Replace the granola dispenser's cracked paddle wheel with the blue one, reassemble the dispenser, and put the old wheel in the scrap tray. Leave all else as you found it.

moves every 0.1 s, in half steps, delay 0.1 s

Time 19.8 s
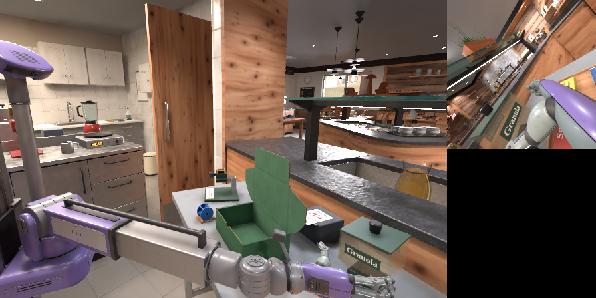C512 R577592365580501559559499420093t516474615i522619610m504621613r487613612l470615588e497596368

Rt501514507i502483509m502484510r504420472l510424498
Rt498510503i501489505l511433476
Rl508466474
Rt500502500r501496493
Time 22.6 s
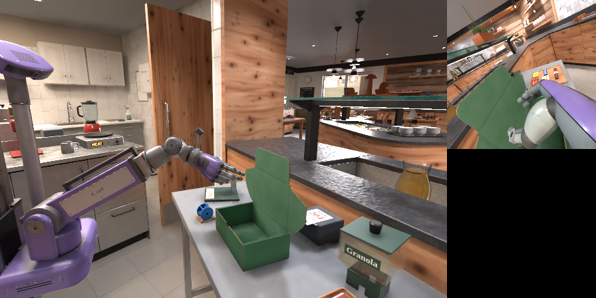C512 R511562444583546533533507406050t515515622i524580623m506580623r491532578l482532570e437552450

R446488609496506514500
R446490605496508516500
R444494605496508516500
R444500607494506516500
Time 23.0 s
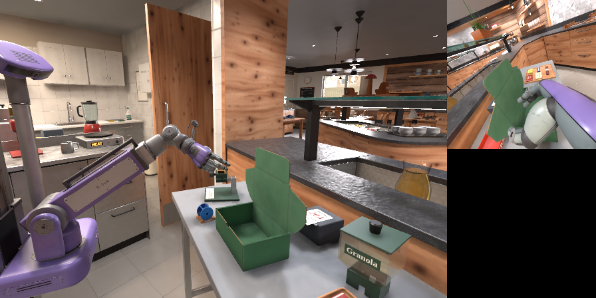C512 R498560467579555525525507403050t515515622i524580623m506580623r491532578l482532570e431547470

R444508605494506516500
R448518605494508516500
R454526607494508516500
R460536609494508516500
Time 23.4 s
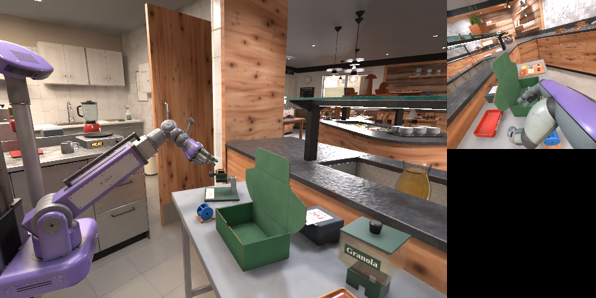C512 R489563485576563518519505402050t515515622i524580623m506580623r491532578l482532570e426546490

R468544607494508516500
R476552604494508516500
R480558604494508516500
R482560602494508516500
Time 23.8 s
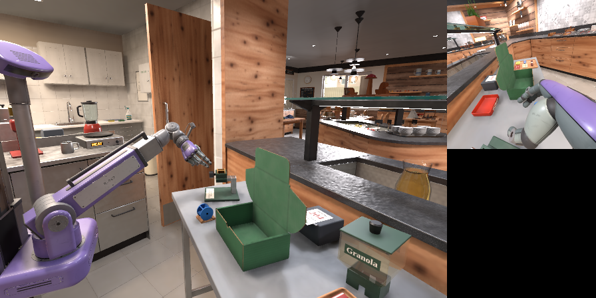C512 R483574506571570510512503401050t515515622i524580623m506580623r491532578l482532570e426551512

R484556594496506514500
R488548580496506512500
R491534556498504508500
R495520532
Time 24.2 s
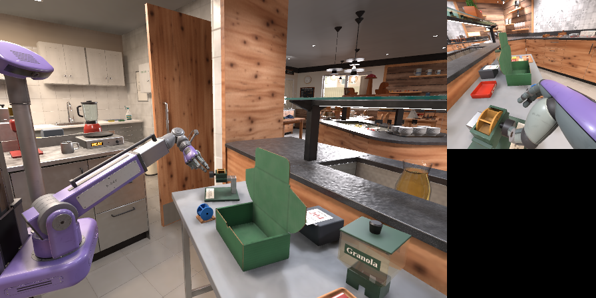C512 R480584523566575504506500400050t515515622i524580623m506580623r491532578l482532570e428556529

R498508512500500502500
R500500500500500502500
hold
hold
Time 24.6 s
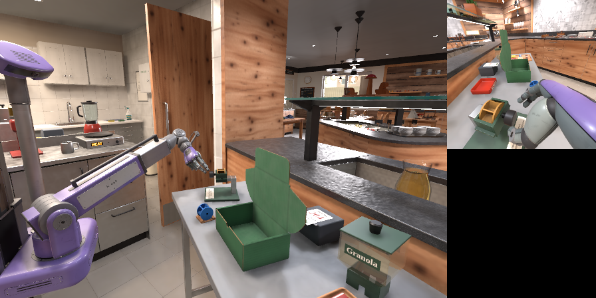C512 R480585524565576504506500400050t515515622i524580623m506580623r491532578l482532570e428557531

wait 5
R500498496
hold
R500500496
hold
hold
hold
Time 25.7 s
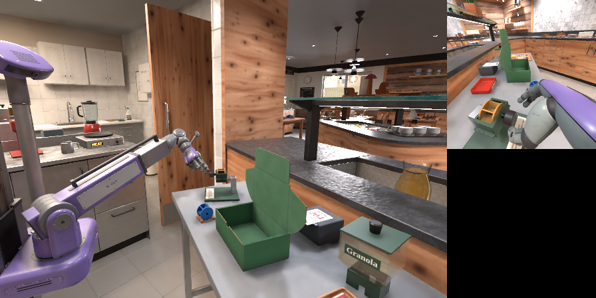C512 R480585524565576504506500400050t515515622i524580623m506580623r491532578l482532570e428557531

R506504496t500505500i500496500m500497500
R512512496t500507500i500494500m500495500
R520524496i500495500
R524530496500500502500i500496500m500495500
R524528498t500503500i500496500m500495500
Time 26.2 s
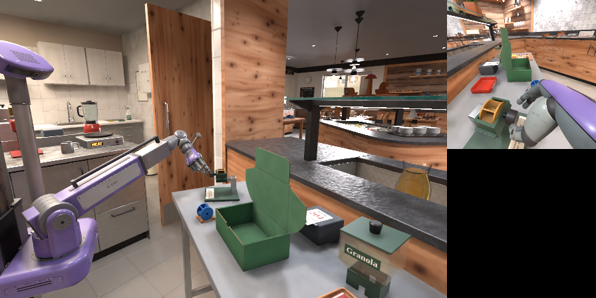C512 R483589523565576504506500400039t515521622i524574623m506575623r491532578l482532570e431561530

R516518498t500503500i500496500m500495500
R508510498t500504500i500496500m500495500
Rt500505500i500496500m500495500
Rt500500499i500496500m500498500
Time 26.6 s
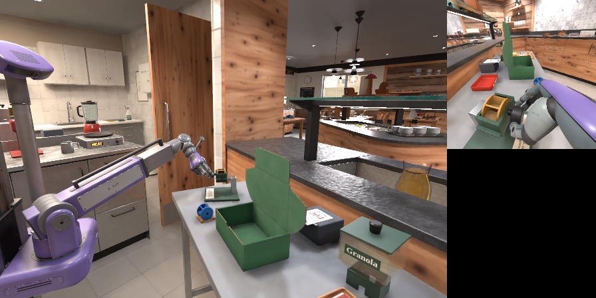C512 R486592523564577504506500400031t515524622i524569623m506569623r491532578l482532570e433563530

R500498498t500502499i500501500
Rt501511497i499497499m500495498r500499498l501500499
Rt502520494i499493498m500491497r500499496l501499497
Rt502524492i499489498m500488496l502499496
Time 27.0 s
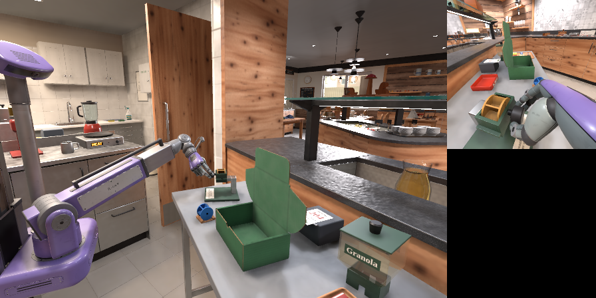C512 R486592523564577504506500400028t515525622i523569623m506568623r491531578l482532570e433563530

Rr500499496l502499496
Rr500499496l502500496
Rr500499496l501499496
Rr500499496l501499496
